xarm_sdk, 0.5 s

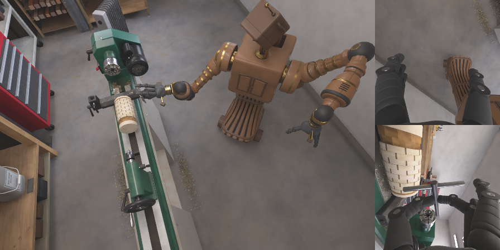R 626 -535 742, 62 -78 3, 20 19 96, 3, tips 0 -14 129, 23 78 145, 0 7 131, -23 79 145. L 435 371 617, 0 0 -100, 0 -100 0, 126, tips 0 76 145, 23 -74 147, 0 -74 147, -23 -74 147. Camera 1146 97 1682, -42 -27 -87, -45 89 -6
right.set_servo_cartesian([626.0, -534.6, 741.7, 88.4, 16.3, 38.1])
right.set_gripper_position(19)
right.move_thumb(0.0, -13.7, 128.5)
right.move_index(23.0, 78.0, 144.9)
right.move_middle(0.0, 6.8, 130.6)
right.move_ring(-23.0, 78.5, 144.6)
left.set_servo_cartesian([434.7, 370.8, 616.6, 179.8, -0.1, 0.0])
left.set_gripper_position(850)
left.move_thumb(0.0, 75.7, 144.9)
left.move_index(23.0, -74.1, 146.5)
left.move_middle(0.0, -74.1, 146.5)
left.move_ring(-23.0, -74.1, 146.5)

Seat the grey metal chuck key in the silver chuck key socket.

right.set_servo_cartesian([611.2, -588.6, 804.4, 81.1, -1.6, 27.6])
right.set_gripper_position(0)
right.move_thumb(0.0, -4.6, 122.3)
right.move_index(23.0, 78.5, 144.7)
right.move_middle(0.0, -8.5, 120.3)
right.move_ring(-23.0, 78.4, 144.7)
left.set_servo_cartesian([434.4, 370.8, 616.8, 179.8, -0.1, 0.0])
